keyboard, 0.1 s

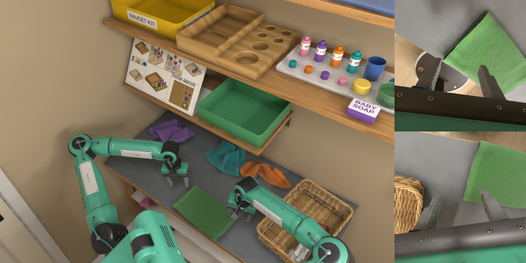R 128 1217 705, -8 100 5, -94 -9 31, 68. L -127 1232 881, 10 99 -7, 98 -11 -15, 63. Base. Camera 1362, -3 71 70, 100 4 0

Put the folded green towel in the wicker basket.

R> a6 f5 s1 e3 x3 L> d1 f4 s1 e4
